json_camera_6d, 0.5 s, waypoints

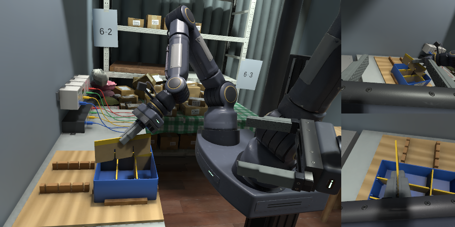R -140 77 695, -72 67 -15, -46 -31 83, 2. L 131 48 384, -93 -13 35, 36 -55 76, 110. Base. Camera 1276, 9 -94 -32
{"right": {"position": [-0.140, 0.077, 0.695], "rotation": [-0.514, -0.674, -0.531, -0.460, -0.305, 0.834], "gripper": 0.002}, "left": {"position": [0.131, 0.048, 0.384], "rotation": [-0.094, -0.826, -0.556, 0.357, -0.549, 0.756], "gripper": 0.110}, "base": [0.000, 0.000, 0.000]}

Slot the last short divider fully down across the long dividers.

{"right": {"position": [-0.135, 0.088, 0.701], "rotation": [-0.600, -0.706, -0.377, -0.188, -0.333, 0.924], "gripper": 0.000}, "left": {"position": [0.131, 0.048, 0.385], "rotation": [-0.093, -0.827, -0.555, 0.357, -0.548, 0.756], "gripper": 0.110}, "base": [0.000, 0.000, 0.000]}
